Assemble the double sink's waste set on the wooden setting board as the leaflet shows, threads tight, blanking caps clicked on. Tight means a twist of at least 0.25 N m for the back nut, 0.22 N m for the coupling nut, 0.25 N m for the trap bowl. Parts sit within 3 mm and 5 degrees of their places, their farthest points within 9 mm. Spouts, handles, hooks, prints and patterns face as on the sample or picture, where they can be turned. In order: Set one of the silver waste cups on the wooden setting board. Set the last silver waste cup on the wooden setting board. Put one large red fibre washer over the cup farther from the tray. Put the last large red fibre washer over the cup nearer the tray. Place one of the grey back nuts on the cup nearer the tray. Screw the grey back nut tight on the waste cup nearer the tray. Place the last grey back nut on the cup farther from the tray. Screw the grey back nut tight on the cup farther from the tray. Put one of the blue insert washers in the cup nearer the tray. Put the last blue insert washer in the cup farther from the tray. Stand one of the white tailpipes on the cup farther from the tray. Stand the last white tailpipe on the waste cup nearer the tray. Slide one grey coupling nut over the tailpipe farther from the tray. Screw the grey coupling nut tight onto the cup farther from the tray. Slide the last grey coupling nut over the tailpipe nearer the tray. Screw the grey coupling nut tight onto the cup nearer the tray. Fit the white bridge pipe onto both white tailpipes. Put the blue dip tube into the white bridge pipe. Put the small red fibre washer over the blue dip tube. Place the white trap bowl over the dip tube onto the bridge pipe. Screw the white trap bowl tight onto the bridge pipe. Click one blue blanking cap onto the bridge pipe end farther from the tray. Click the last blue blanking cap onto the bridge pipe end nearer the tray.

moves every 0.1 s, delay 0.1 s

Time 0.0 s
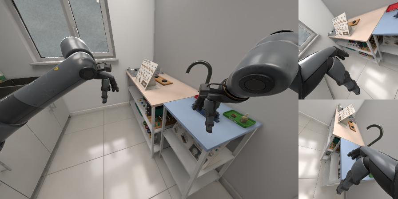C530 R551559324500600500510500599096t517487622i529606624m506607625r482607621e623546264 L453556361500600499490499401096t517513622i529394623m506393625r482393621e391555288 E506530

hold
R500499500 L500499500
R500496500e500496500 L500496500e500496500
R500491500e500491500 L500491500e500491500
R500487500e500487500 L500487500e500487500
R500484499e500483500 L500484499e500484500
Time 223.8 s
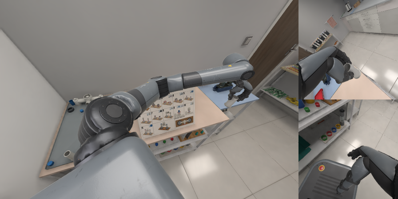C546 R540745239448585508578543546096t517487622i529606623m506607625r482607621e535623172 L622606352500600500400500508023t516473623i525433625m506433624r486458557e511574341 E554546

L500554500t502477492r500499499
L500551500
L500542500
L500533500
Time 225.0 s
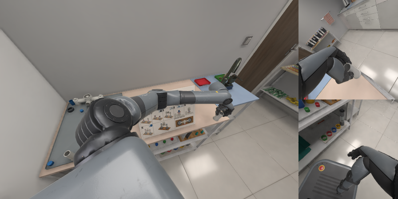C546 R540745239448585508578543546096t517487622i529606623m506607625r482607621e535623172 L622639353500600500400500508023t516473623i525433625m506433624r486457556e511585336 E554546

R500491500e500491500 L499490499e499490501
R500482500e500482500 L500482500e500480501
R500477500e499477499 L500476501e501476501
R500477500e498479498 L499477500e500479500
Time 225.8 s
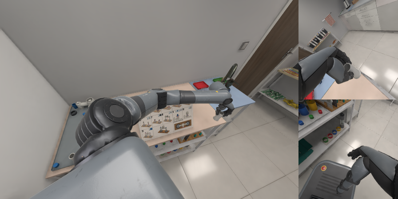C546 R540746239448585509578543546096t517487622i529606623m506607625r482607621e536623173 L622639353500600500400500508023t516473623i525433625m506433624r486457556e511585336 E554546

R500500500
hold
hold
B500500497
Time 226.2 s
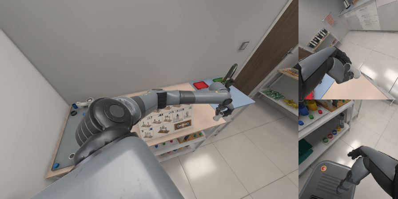C546 R540745239448585508578543546096t517487622i529606623m506607625r482607621e535623173 L622639353500600500400500508023t516473623i525433625m506433624r486457556e511585336 E554546

B500500485
B500500468
L502500498 B500500450
B500500439
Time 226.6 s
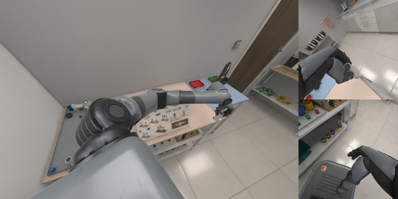C546 R540745239448585508578543546096t517487622i529606623m506607625r482607621e536623172 L622639352500600500400500508023t516473623i525433625m506433624r486457556e512585336 E554546

R501500498 L502499497 B500500433
B500500433
B500500437
B500500447
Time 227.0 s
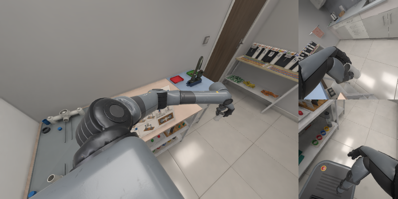C546 R540745239448585509578543546096t517487622i529606623m506607625r482607621e535623172 L622639352500600500400500508023t516473623i525433625m506433624r486457556e511585336 E554546

B500500461
L499500501 B500500479
R499499501 B503500494
L497500502 B511500502
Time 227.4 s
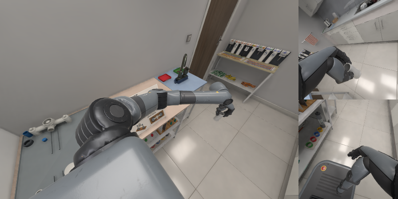C546 R540745239448585509578543546096t517487622i529606623m506607625r482607621e535623173 L622638352500600501400500508023t516473623i525433625m506433624r486457556e511585337 E554546

B524500502
L502502503 B537500501
B548500500
L505504503499500501500 B556500500
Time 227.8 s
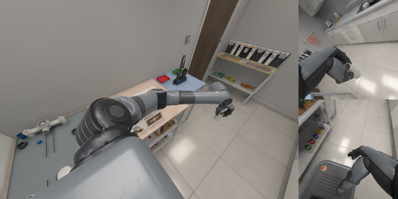C546 R540745239448585509578543546096t517487622i529606623m506607625r482607621e536623173 L622638353500600501400500508023t516473623i525433625m506433624r486457556e512585337 E554546

B561500499
B563500499
B561500500
B557500500
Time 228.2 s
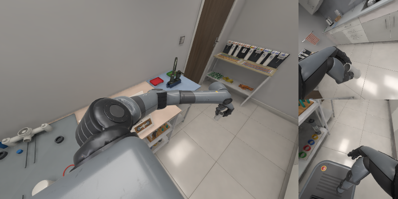C546 R540745239448585508578543546096t517487622i529606623m506607625r482607621e535623172 L622639352500600500400500508023t516473623i525433625m506433624r486457556e511585336 E554546

B550500500
B540500500
R499500499 B527500500
B514500500
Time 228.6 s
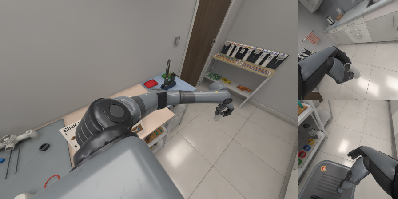C546 R539745239448585508577544546096t517487622i529606623m506607625r482607621e534623171 L621639352499600499400499508023t516473623i525433625m506433624r486457556e510584335 E554546

B504500502
B499500508
B499500517
B500500527
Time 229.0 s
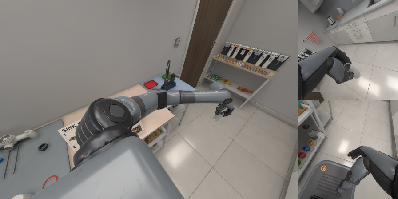C546 R540745240448585509578543546096t517487622i529606623m506607625r482607621e536623173 L622638353500600500400500508023t516473623i525433625m506433624r486457556e512585337 E554546

R501500502 B500500535
L500501503t502477493i499513496 B500500542
B500500549
L498498500 B500500555
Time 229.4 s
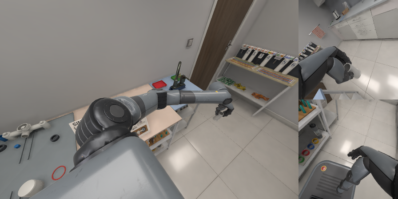C546 R540745239448585508578543546096t517487622i529606623m506607625r482607621e535623172 L621639353500600500400500508023t516473623i525433624m506433624r486457556e511585336 E554546

B500500561
B500500567
L499501501500499500500 B500500571
B500500576
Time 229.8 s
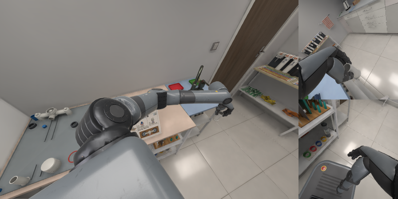C546 R540745239448585508578543546096t517487622i529606623m506607625r482607621e535623172 L621639353500600500400500507023t516473623i525433624m506433624r486457556e511585336 E554546

B500500580
R499500500 B500500582
B500500583
B500500583
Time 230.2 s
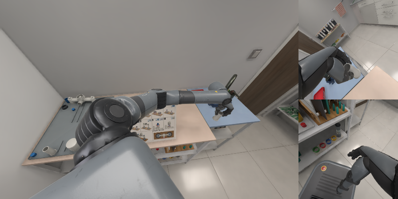C546 R540745239448585508578543546096t517487622i529606623m506607625r482607621e535623172 L621639353500600500400500507023t516473623i525433624m506433624r486457556e511585336 E554546

B500500584
B500500583
B500500581
B500500578
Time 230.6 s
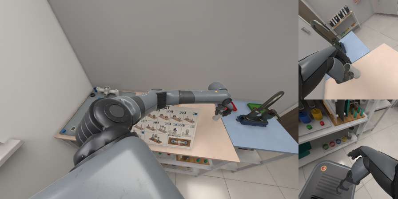C546 R540745239448585508578543546096t517487622i529606623m506607625r482607621e535623172 L621639353500600500400500507023t516473623i525433624m506433624r486457556e511585336 E554546

B500500574
B500500570
B500500565
B500500558
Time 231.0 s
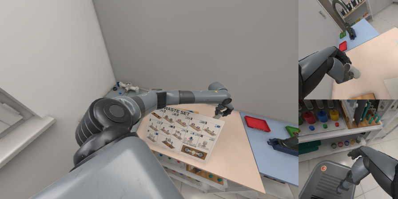C546 R540745239448585508578543546096t517487622i529606623m506607625r482607621e535623172 L621639353500600500400500507023t516473623i525434624m506433624r486457556e511585336 E554546

B500500552
L501499499 B500500545
B500500538
B500500530
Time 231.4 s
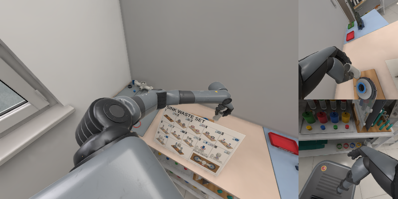C546 R540745239448585508578543546096t517487622i529606623m506607625r482607621e536623172 L622638353500600500400500507023t516473623i525434624m506433624r486457556e511585336 E554546

L501500499 B500500522
B500500513
R500500499 L501500498500501500500 B500500505
hold
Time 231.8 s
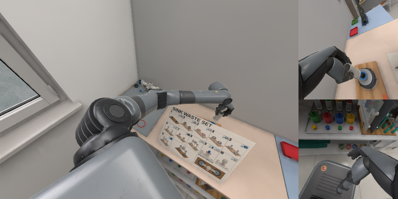C546 R540745239448585508578543546096t517487622i529606623m506607625r482607621e536623172 L622639352500600500400500507023t516473623i525434624m506433624r486457556e511585336 E554546

hold
hold
hold
hold
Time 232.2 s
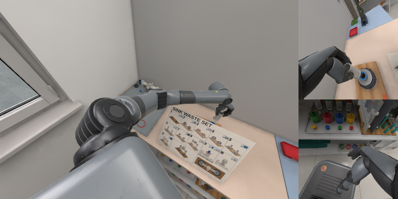C546 R540745239448585508578543546096t517487622i529606623m506607625r482607621e535623172 L622639352500600500400500508023t516473623i525434624m506433624r486457556e511585336 E554546

L501507498
L502515496500501500500
L502518496
L501517498
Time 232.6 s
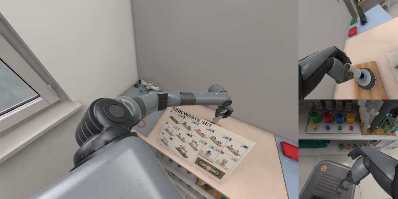C546 R540745239448585508578543546096t517487622i529606623m506607625r482607621e535623172 L622644351500600500400500509023t516473623i525434624m506433624r486457556e513586334 E554546

L500512499
L500507499t504476493m500511496
L500503500
L500502500
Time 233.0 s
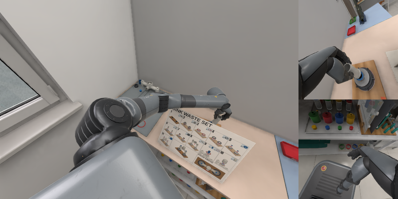C546 R540745239448585508578543546096t517487622i529606623m506607625r482607621e536623172 L622647351500600500400500509023t516473623i525433624m506433624r486457556e513587333 E554546

hold
L500500500
hold
hold
L500500500
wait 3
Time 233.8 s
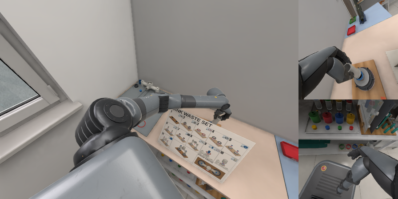C546 R540745239448585508578543546096t517487622i529606623m506607625r482607621e535623172 L623648351500600500400500509023t517473623i525433624m506433624r486457556e513587333 E554546

L499501500
L499503501499500500500
L498504502
L499504501498500499500
L499505501
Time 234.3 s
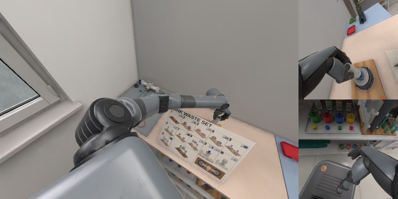C546 R540745239448585508578543546096t517487622i529606623m506607625r482607621e535623172 L622649351500600498400501508023t517473623i525433624m506433624r486457556e513588333 E554546

L499506501
L499506500
L500506499
L500505499t502476492
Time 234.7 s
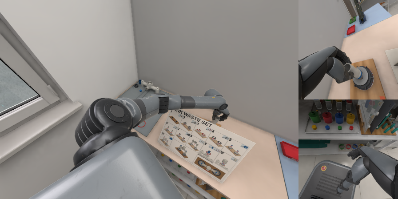C546 R540745239448585508578543546096t517487622i529606623m506607625r482607621e535623172 L622652352501600498400501508023t517473623i525433624m506433624r486457556e514588332 E554546

L500505500
L500504500
L500502500
hold
hold
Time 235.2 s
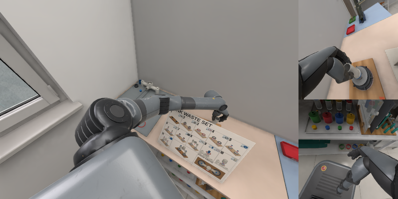C546 R540745239448585508578543546096t517487622i529606623m506607625r482607621e536623173 L622653352501600498400501509023t516473623i525433624m506433624r486457556e514589332 E554546

Lt501488497i500506498m500506498
Lt500499500i500501500m500501500
Lt500501500i500499500m500499500
Lt500501500i500498500m500498500
Lt500501500i500498500m500498500
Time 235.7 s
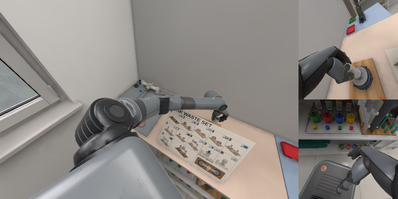C546 R540745239448585508578543546096t517487622i529606623m506607625r482607621e536623172 L622653352501600498400501509027t516475624i525432624m506432625r486457556e514589332 E554546

Lt500502500i500497500m500497500
Lt501509500i501491500m500492500r500502504
Lt501510500i501491500m500491500r500501505
Lr500501505
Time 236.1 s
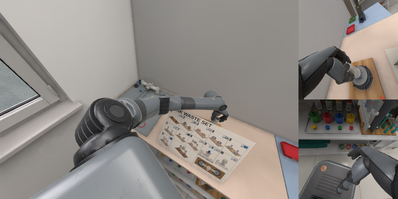C546 R540745239448585508578543546096t517487622i529606623m506607625r482607621e535623172 L622654352501600498400501509041t517482624i526424625m506424625r487458559e514589331 E554546

Lt500503500r500501506
Lt500501500
Lr500501504
hold
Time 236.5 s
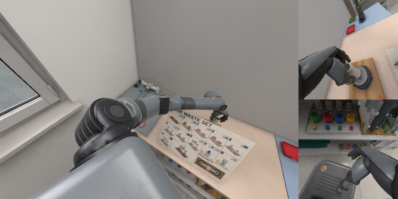C546 R540745239448585508578543546096t517487622i529606623m506607625r482607621e535623172 L622654352501600498400501509048t517486624i526421625m506421625r487459566e514589331 E554546

hold
L500492500r500500501
L500477500
L492467502500498500500
L479464506500493500500
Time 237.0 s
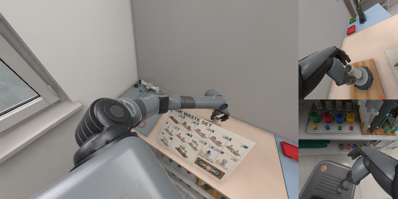C546 R539745239448585508578543546096t517487622i529606623m506607625r482607621e535623172 L622647351501600498400501508048t517486624i526421625m506421625r487459567e511588335 E554546

L464473512500489500500
L453485515500488500500
L447497517500489501500e446504514
L446503517499489501500e446502510
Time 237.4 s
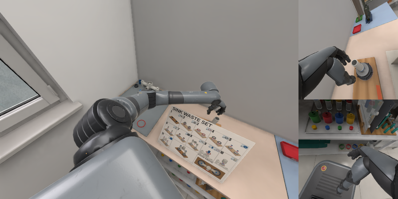C546 R540745239448585508578543546096t517487622i529606623m506607625r482607621e536623172 L606638357501600498400501493048t517486624i526421625m506421625r487459567e490590342 E554546

L447505517499488501500e448501505
L447506516500488501500e449500502
L447506516500489500500
L447506517499489500500
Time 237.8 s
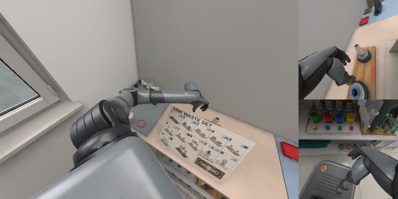C546 R540745239448585508578543546096t517487622i529606623m506607625r482607621e535623172 L582639364501600498403501475048t517486624i526421625m506421625r487459567e467589343 E554546

L447505517499489501500
L447505517500489501500
L447505517500488501500
L448506515500488501500
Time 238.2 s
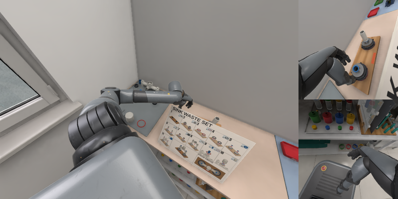C546 R540745239448585508578543546096t517487622i529606623m506607625r482607621e535623172 L559641371501600498409500459048t517486624i526421625m506421625r487459567e447584340 E554546

L448506514500489501500
L447505514500489500500
L446505513500489500500
L446506511500489501500
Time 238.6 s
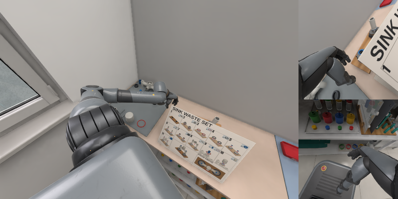C546 R540745239448585508578543546096t517487622i529606623m506607625r482607621e535623172 L536643377502600499417501444048t517486624i526421625m506421625r487459567e430577333 E554546

L446506509500488501500
L445506508500488501500
L445505507500489501500
L444506506500488501500
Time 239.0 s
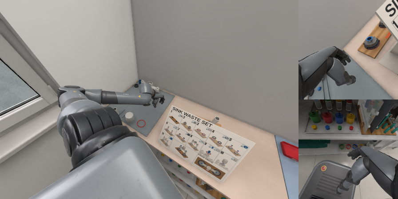C546 R540745239448585508578543546096t517487622i529606623m506607625r482607621e535623172 L512646381501600499428500431048t517486624i526421625m506421625r487459567e417571322 E554546

L445506504500488501500
L444506503500488501500
L445505503500489501500
L445505503500489501500e484492471
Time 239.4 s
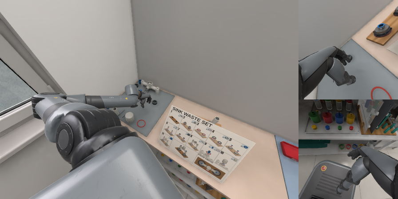C546 R540745239448585508578543546096t517487622i529606623m506607625r482607621e535623172 L488648383501600499441500419048t517486624i526421625m506421625r487459567e407569307 E554546

L445505503500489500500e487499468
L444506504500488500500e490512461
L444506504501488501500e496523460
L444505503501488501500e500525461
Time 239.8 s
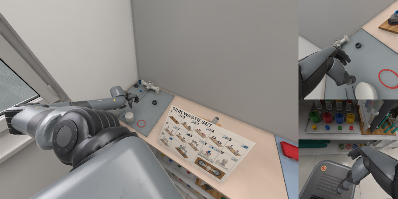C546 R540745239448585508578543546096t517487622i529606623m506607625r482607621e536623172 L464650384501600499456500410048t517486624i526421625m506421625r487459567e403573292 E554546

L444505503500488501500e504526465
L446505503500489501500e508527470
L449506503500490501500e511527475
L456508502500491500500e512524483
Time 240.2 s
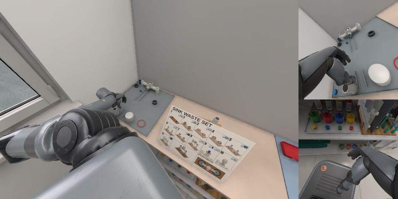C546 R540745239448585508578543546096t517487622i529606623m506607625r482607621e535623172 L440652385500600500472500404048t517486624i526421625m506421625r487459567e406584278 E554546

L469512502500493500500
L485515501500496501500
L495513501500498501500
L499509500
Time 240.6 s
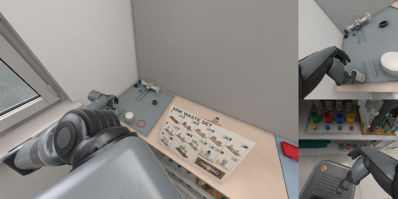C546 R540745239448585508578543546096t517487622i529606623m506607625r482607621e536623172 L429657385500600500480500402048t517486624i526421625m506421625r487459567e409589276 E554546

L500505500
hold
hold
hold
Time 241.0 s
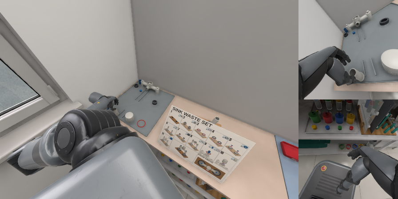C546 R540745239448585508578543546096t517487622i529606623m506607625r482607621e535623172 L428659386500600500481500402048t517486624i526421625m506421625r487459567e409590277 E554546

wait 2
L499510499
L498519498
L498520498
L500516499
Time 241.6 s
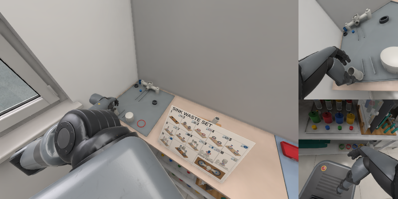C546 R540745239448585508578543546096t517487622i529606623m506607625r482607621e535623172 L428664385500600500481500402048t517486624i526421625m506421625r487459567e410592277 E554546

L500510500
L501505500
L500502500
hold
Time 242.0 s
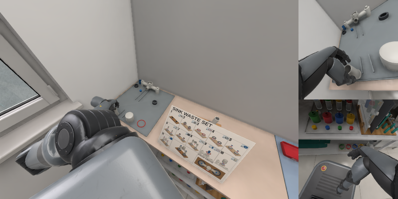C546 R540745239448585508578543546096t517487622i529606623m506607625r482607621e535623172 L428668385500600500481500402048t517486624i526421625m506421625r487459567e411593277 E554546

L500500500
hold
Lt500497500i500503500m500503500
Lt500491500i499508500m500509500
Lt500488500i499512500m500512500
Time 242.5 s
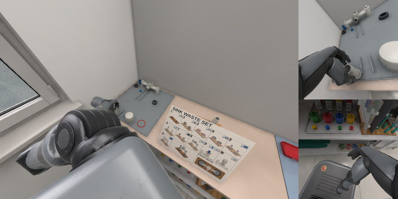C546 R540745239448585508578543546096t517487622i529606623m506607625r482607621e535623172 L428668385500600500481500402042t517483624i526424625m506424625r487459567e411593277 E554546

Lt500489500i499512500m500512500
Lt500489500i499512500m500513500
Lt500498499i500502500m500502499
Lt501487496i500503498m500505497r500500498
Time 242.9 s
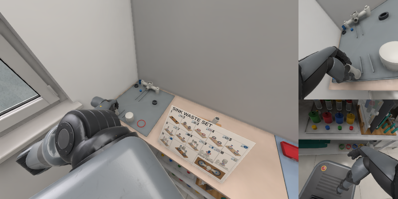C546 R540745239448585508578543546096t517487622i529606623m506607625r482607621e535623172 L428668385500600500481500402026t516477625i525435625m506434626r487459567e411593277 E554546

Lt503476492i500506497m500508495r500500497
L501498500t503474492i499509497m500511495
L505488501500502500500t502475492i499512497m500514495r500500497
L512479503500505500500m500515494r500500497
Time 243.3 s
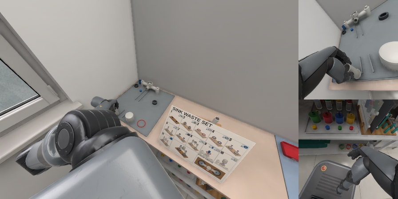C546 R540745239448585508578543546096t517487622i529606623m506607625r482607621e535623172 L429666385500600500480500402023t517473623i525434624m506433625r487459564e411592277 E554546

L529479508500510500500
L543486513500515500500r500500497
L551491516500517500500
L553493516500518500500
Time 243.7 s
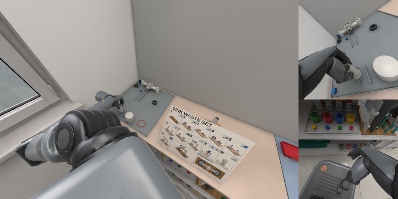C546 R540745239448585508578543546096t517487622i529606623m506607625r482607621e535623172 L445660390500600500461500408023t517474623i525435624m506433625r487459560e410589286 E554546

L554492515500518500500r500499497
L553492515500518500500
L552492515500518500500
L552492514500518500500
